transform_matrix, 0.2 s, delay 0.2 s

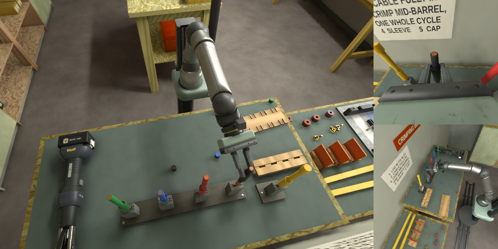R 809 -5 1346, 91 11 -40, 12 -99 0, 23. Base. Camera 958 -235 1938, -51 12 -85, 21 98 1
matrix: 0.400 0.121 0.909 0.809 0.050 -0.993 0.110 -0.005 0.915 0.002 -0.403 1.346; gripper: 0.023
base: 0.000 0.000 0.000

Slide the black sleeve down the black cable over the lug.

matrix: 0.403 0.122 0.907 0.807 0.052 -0.993 0.110 -0.005 0.914 0.003 -0.406 1.292; gripper: 0.020
